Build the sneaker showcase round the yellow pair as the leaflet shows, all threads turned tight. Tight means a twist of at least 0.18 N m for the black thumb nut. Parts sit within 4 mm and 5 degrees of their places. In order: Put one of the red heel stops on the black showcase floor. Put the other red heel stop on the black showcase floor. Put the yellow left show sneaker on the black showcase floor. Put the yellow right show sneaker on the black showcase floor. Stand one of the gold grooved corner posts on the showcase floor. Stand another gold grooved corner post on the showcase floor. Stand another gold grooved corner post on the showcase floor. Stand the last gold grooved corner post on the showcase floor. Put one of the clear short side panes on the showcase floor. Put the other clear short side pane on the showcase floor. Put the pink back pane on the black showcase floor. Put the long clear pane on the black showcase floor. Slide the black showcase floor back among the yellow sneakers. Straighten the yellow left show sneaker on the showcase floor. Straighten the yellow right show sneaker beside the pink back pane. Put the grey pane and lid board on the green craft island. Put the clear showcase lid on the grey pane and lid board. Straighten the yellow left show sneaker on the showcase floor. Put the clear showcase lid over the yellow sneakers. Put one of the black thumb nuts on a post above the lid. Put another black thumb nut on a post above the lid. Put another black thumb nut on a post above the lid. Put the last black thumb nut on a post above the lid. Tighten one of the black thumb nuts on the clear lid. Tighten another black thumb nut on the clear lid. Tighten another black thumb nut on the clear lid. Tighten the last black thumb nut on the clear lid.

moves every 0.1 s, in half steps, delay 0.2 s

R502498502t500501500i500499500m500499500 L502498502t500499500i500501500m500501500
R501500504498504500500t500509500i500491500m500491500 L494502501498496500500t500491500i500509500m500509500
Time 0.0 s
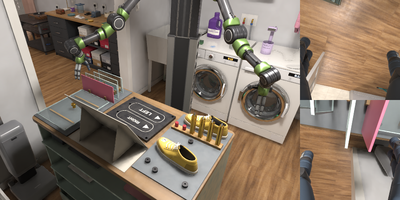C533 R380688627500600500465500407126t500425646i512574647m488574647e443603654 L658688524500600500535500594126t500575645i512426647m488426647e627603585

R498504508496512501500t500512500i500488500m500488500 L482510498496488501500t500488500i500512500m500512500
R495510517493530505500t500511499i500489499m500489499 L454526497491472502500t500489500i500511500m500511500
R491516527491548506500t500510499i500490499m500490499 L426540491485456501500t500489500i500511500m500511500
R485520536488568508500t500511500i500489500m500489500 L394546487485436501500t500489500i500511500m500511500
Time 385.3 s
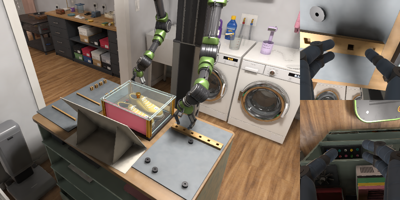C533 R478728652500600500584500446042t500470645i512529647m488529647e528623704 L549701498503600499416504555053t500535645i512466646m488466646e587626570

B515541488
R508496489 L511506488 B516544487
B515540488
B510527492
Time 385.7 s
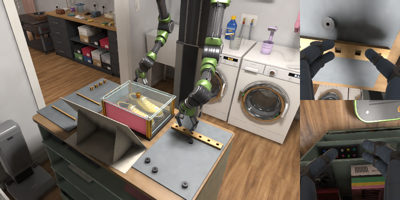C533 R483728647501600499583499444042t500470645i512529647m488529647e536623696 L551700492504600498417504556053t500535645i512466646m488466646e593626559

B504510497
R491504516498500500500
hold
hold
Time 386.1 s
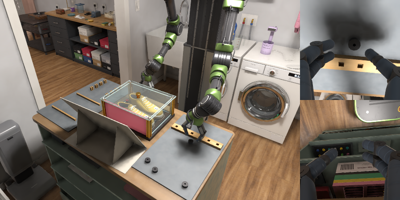C533 R494727633499600501581501442042t500470645i512529647m488529647e546623685 L558702476503600499419502558053t500535645i512466646m488466646e598626548

hold
hold
hold
hold
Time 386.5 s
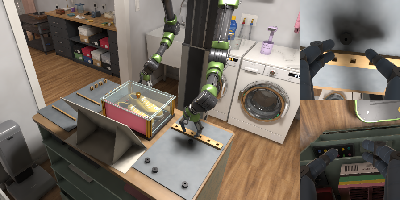C533 R492728637500600499581500442042t500470645i512529647m488529647e544623686 L555700481504600498419504559053t500535645i512466646m488466646e598626549

R499500504
hold
hold
hold
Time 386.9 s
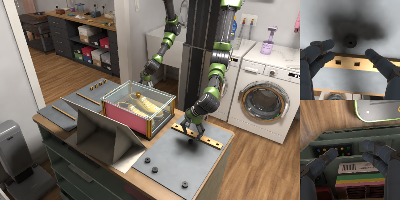C533 R493727635500600500581500442042t500470645i512529647m488529647e544623686 L556701478503600499419503558053t500535645i512466646m488466646e598626549

L502516498
L502530498
L502542500
L500540502
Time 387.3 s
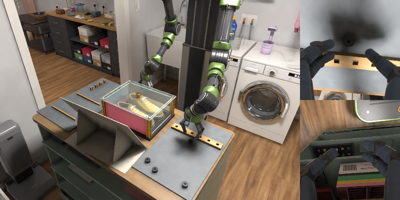C533 R493728636500600500581500442042t500470645i512529647m488529647e544623686 L556702479503600498419504559053t500535645i512466646m488466646e598626549

L499526504
hold
hold
hold
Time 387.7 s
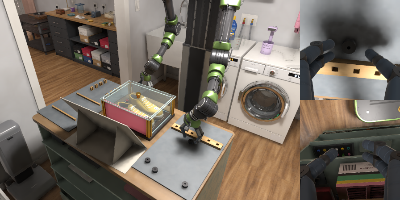C533 R493728636500600500581500442042t500470645i512529647m488529647e544623686 L556709479503600499419503558053t500535645i512466646m488466646e597625546

L504510499498500502500t500496500i500504500m500504500
L504518499t500488500i500512500m500512500
L504524499
L502520500500500502500t500488500i500512500m500512500
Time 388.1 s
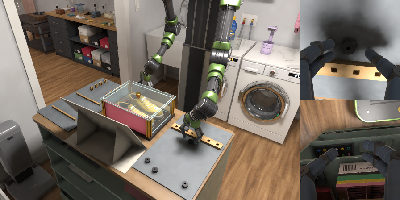C533 R493728636500600500581500442042t500470645i512529647m488529647e544623686 L556709479503600498419504559051t500534645i512466646m488466646e597625546

L502514502t500489500i500511500m500511500
Lt500498500i500502500m500501500
L502502502t500495498i500504499m500504499
Lt500491497i500506498m500506498
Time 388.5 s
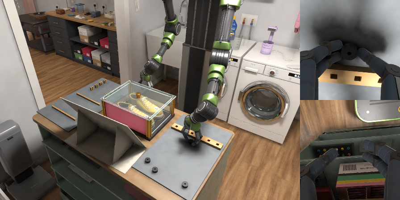C533 R493728636500600500581500442042t500470645i512529647m488529647e544623686 L556713479502600498419503558023t500520645i512481647m488480646e597624545

Lt500491497i500508498m500507498
Lt500491497i500508497m500507498
hold
L502498502m500507498
